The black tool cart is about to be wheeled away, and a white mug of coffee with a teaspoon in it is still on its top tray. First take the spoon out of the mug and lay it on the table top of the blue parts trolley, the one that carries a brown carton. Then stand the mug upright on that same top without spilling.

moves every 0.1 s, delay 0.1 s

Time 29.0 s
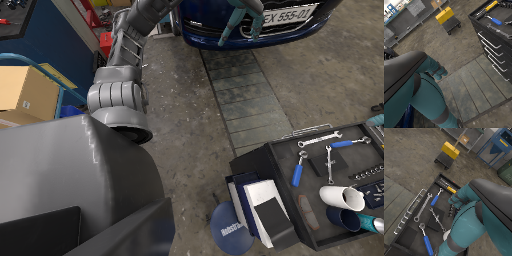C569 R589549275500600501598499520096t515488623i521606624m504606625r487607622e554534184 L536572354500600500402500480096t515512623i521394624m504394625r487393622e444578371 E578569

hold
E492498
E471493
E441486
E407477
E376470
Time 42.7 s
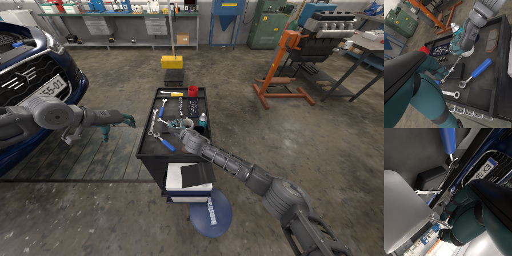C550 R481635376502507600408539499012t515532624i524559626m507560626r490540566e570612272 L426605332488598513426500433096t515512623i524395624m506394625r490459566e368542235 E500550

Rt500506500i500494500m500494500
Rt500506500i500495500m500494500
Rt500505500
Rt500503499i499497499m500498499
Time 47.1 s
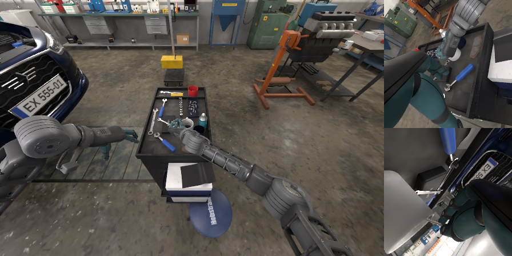C550 R481635376502507600408539499000t515539624i524551625m506551625r490543556e570612272 L432607315488598513426500432096t515512623i524395624m506394625r490459566e364597233 E500550

R500492500
R501482500
R501469500
R502463500
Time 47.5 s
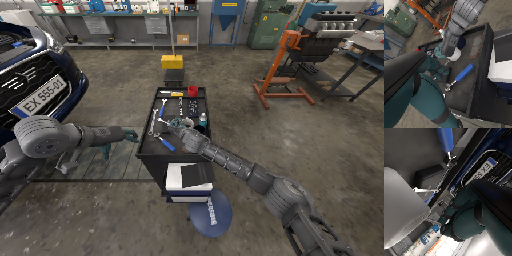C550 R481632376502507600408539499000t515539624i524551625m506551625r490543556e571610273 L432607315488598513426500432096t515512623i524395624m506394625r490459566e365597233 E500550

R501459500
R502459500
R501458500
R503458499 L501500501
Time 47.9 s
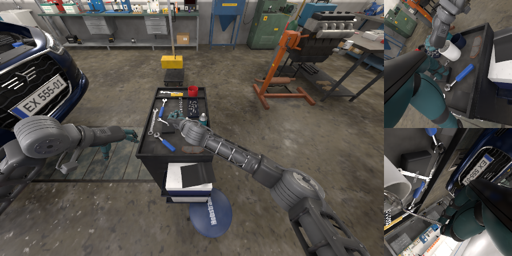C550 R481616376502507600408539499000t515539624i524551625m506551625r490543556e574602276 L432607315488598513426500432096t515512623i524395624m506394625r490459566e364597233 E500550

R508460495500501501500 L506501506
R516465490501502502500 L513503513
R528475482501504504500 L524507522
R538483475502506506500 L532509529
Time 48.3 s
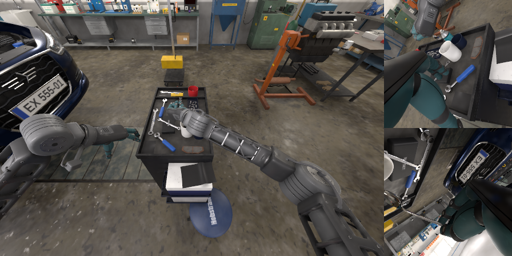C550 R484601374503507600407537500000t515539624i524551625m506551625r490543556e579594277 L435607317488598513426500432096t515512623i524395624m506394625r490459566e367599237 E500550

R544491471503507507500 L537511535
R545493470503507507500 L539511537
R544495470503506507500 L539511538
R544494469503506507500t500514495i498492497m500494497 L539510538
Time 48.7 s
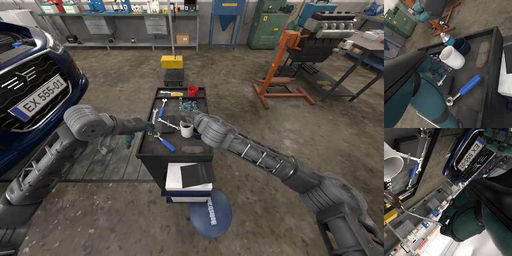C550 R501595363511504599405529510000t515539624i524551625m506551625r490543556e595600270 L448611330489599512426500432096t515512623i524395624m506394625r490459566e379605252 E500550

R545495469503507507500 L539510538
R545494470502507507500e537505468 L539511538501501501500
R544495470502507507500e536502466 L538511538
R545494470503507507500e535500464 L538510538
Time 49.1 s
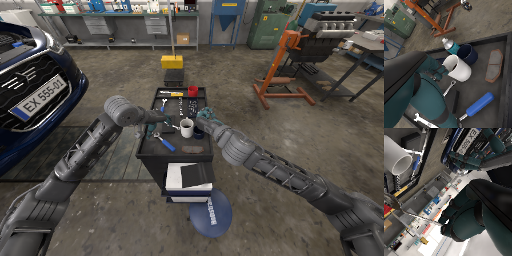C550 R519593350520502598404519519000t514539624i524551625m506551625r490543556e610604257 L465615345488599512426500433096t515512623i524395624m506394625r490459566e396606265 E500550

R544495470503507507500 L538510538
R544494470503507507500 L538511538
R543494471502507507500 L537510537
R540495474502506506500 L534509534
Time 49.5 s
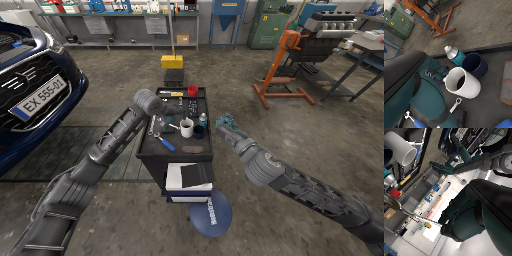C550 R537590337528500596404508528000t514539624i524551625m506552625r490543556e624603242 L480619360488599512426499433096t515512623i524395624m506394625r490459566e413602275 E500550

R531496480502505505500 L526507526
R521497486502503503500 L517505519
R509499493501502502500 L507502510
R503499497 L502501504
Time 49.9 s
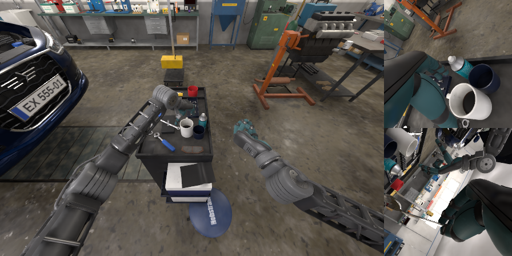C550 R551589328535500594406501535000t514539624i524550625m506552625r490543556e632598228 L492622371488599512426499433096t515512623i524395624m506394625r490459566e428597280 E500550

R500500500
Rt502514495
hold
L500504502
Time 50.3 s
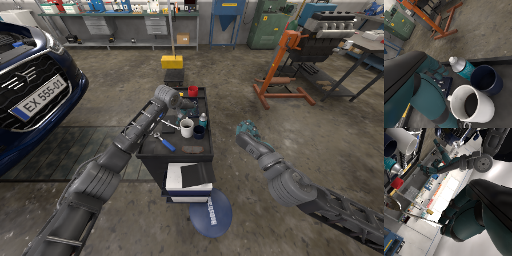C550 R551588328535500593407500535000t514539624i524550625m506552625r490543556e633597227 L493623372488599513426500433096t515512623i524395624m506394625r490459566e430597280 E500550

L502512504
L503522506500499500500
L504530507
L502534507
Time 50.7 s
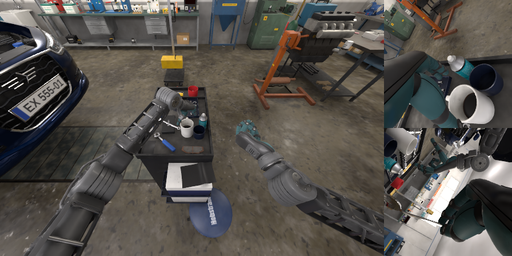C550 R551588328536500593407500536000t515539624i524550625m506552625r490543556e633597227 L494627373489599513426500433096t515512623i524395624m506394625r490459566e431598280 E500550

L501532506
L498528505
L497524504
L498517502
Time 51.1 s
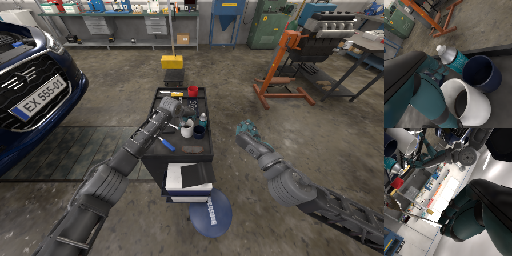C550 R552588328536500593407500536000t515539624i524550625m506552625r490543556e633597227 L494640376489599512426500432096t515512623i524395624m506394625r490459566e435601279 E500550

L499508501
L500502501501500501500
hold
hold
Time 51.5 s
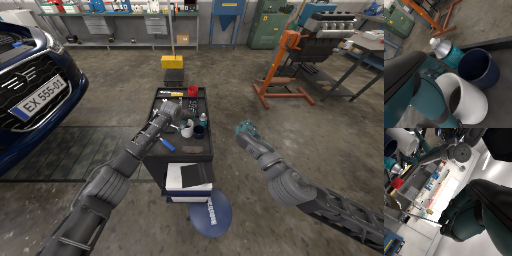C550 R551588328536500593407500536000t515539624i524550625m506552625r490543556e633597227 L493644377488598513426500432096t515512623i524395624m506394625r490459566e435602278 E500550

hold
Lt500495501i500508501m500505500
hold
Li500507501m500505500
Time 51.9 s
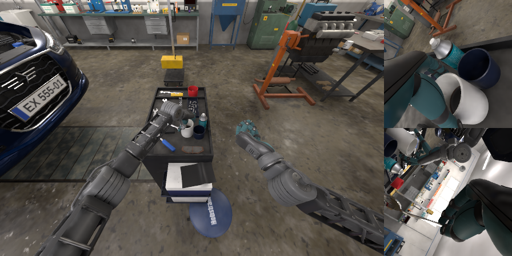C550 R551588328536500593407500536000t515539624i524550625m506552625r490543556e633597227 L494644377488598513426500432096t515511623i524397625m506395625r490459566e435602278 E500550

Lt500493500i500505500m500505500
Li500505500m500505500
Lt500494500m500505500
Lt500494500i500504500m500505500
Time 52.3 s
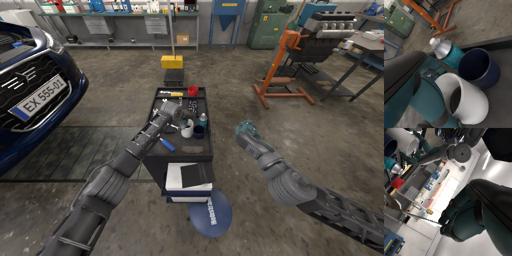C550 R552588328536500593407500536000t515539624i524550625m506552625r490543556e633597227 L494644377488598513426500432084t515503624i524406626m506402625r490459566e435602278 E500550

Lt500493500i500504500m500505500
Lt500494500i500505500m500505500
Lt500499500i500499500m500505500
Lm501505500
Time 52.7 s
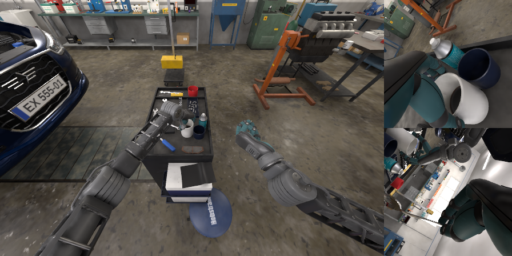C550 R552588328536500593407500536000t515539624i524550625m506552625r490543556e633597227 L493644377488598513426500432074t515498624i524409625m506408625r490459566e435602278 E500550

Lt500492501i499504500m500502500
Lt501479500i499510501m500507500r500500497
Lt501468497i499516500m500513498
Lt501466496i499516500m500515498r500500497
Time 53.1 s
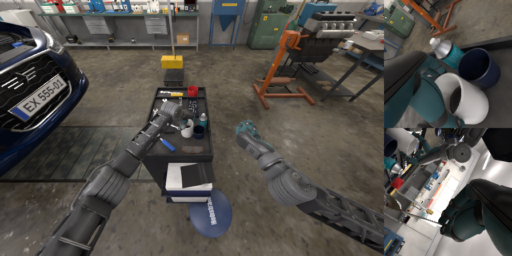C550 R552588328536500593407500536000t515539624i524550625m506552625r490543556e633597227 L493644377488598513426500432073t515497624i524409625m506409625r490459566e435602278 E500550

Li499517500r500500497
Lm500515498r500500497
Lr500500497
Lr500500497
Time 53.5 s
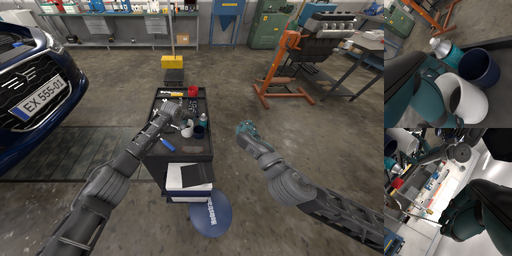C550 R551588328536500593407500536000t515539624i524550625m506552625r490543556e633597227 L493644377488598513427500432071t515495625i524409626m506409625r490459561e435602278 E500550

L500499500
L500490500r500499497
L500480500
Rt503515495i497492497 L501465502e496484505
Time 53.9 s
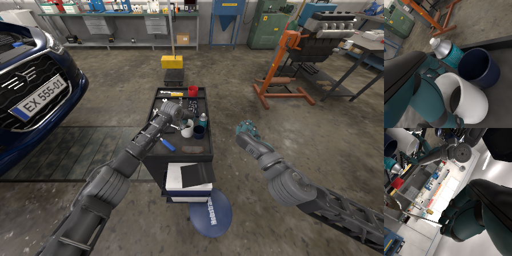C550 R552588328536500593407500536000t515539624i524550625m506552625r490543556e633597227 L493643377488598513427499432071t515495625i524409626m506409625r490459558e435602278 E500550

L500456502t502468496r500499499
L500452499500500499500
L497455495
L493458486
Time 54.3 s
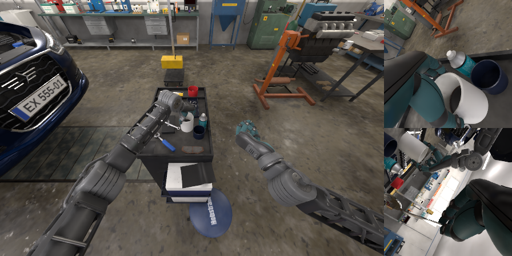C550 R552589328536500593407500536000t515539624i523551626m506552625r490543556e633597227 L493628377488598513426500432071t515495625i524409626m506409625r490458556e433596280 E500550

L488463477
L482473465
L478483457
L476490453
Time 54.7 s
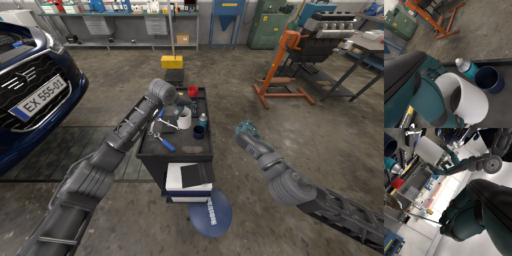C550 R552589328535500594406500535000t515539624i523551626m506552625r490543556e633597227 L489614368488598514426501432071t515495625i524409626m506409625r490458556e424596279 E500550

L476493453e458514482
L475494453e459511480
L475494452e460509478
L475493452
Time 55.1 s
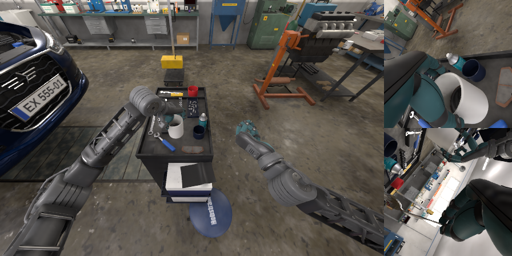C550 R552589328535500594406500535000t515539624i523551626m506552625r490543556e633597227 L478610349488598514427501432071t515495625i524409626m506409625r490458556e406603272 E500550

L476493452
L475493452498500499500
L475493452
L475493453
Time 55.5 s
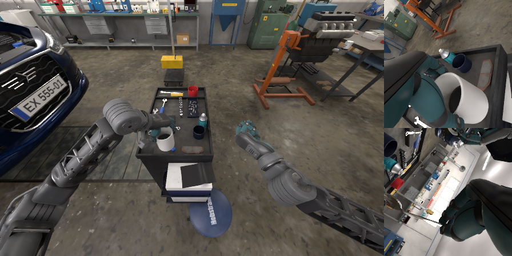C550 R552589328535500594406500535000t515539624i523551626m506552625r490543556e633597227 L468608330488598514427501432071t515495625i524409626m506409625r490458556e391606262 E500550

L475493453
L475493454
L476493456
Rt501514495 L481494464
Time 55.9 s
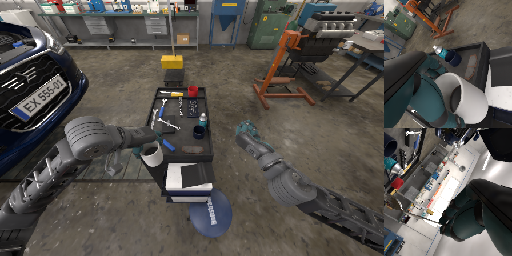C550 R552589328535500594406500535000t515539624i523551626m506552625r490543556e633597227 L458606311488598513427500432071t515495625i524409626m506409625r490458556e378605250 E500550

L487495475
L494497487
hold
hold
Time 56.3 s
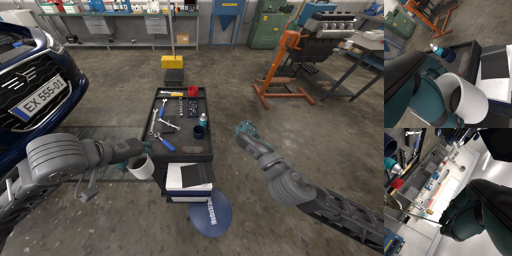C550 R552589328535500594406500535000t515539624i523551626m506552625r490543556e633597227 L452604300488598513427500432071t515495625i524409626m506409625r490458556e370602241 E500550

hold
hold
hold
L499498501
